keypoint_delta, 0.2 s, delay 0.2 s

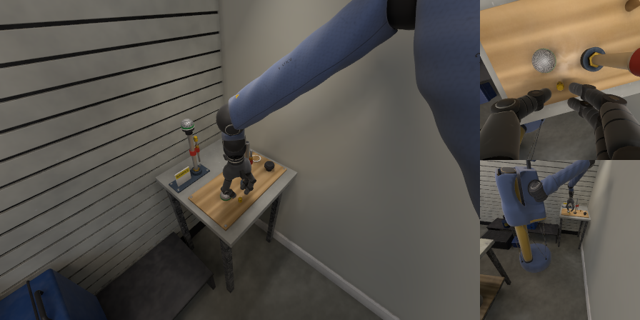R -5 620 528, 6 100 4, 86 -7 51, 30, tips 0 -27 177, 15 25 178, -15 25 178. Base. Head 11 40. Camera 1463, 0 65 76, 100 0 0

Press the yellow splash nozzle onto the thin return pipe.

R500516500496501497504501501i500500500m500501500 B500500500
